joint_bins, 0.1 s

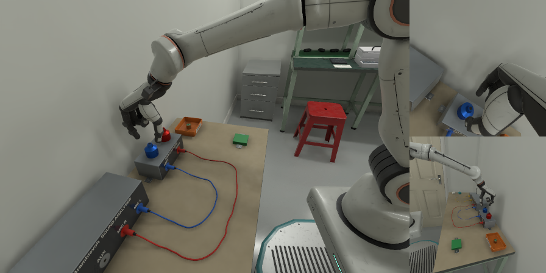R joints 17 18 90 -9 41 -13, 721 -177 158, 0 -1 -100, 96 -26 0, 37, tips 21 26 177, 22 107 178, 9 62 105, -14 57 94, -30 55 85. Torso joints 391. Base. Camera 473 321 521, 9 -80 -59, -100 -6 -6

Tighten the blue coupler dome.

128 129 130 129 125 128 62 128 130 128 128 125 128 128 128 128 128 128 128 128 128 128 128 128 128 128
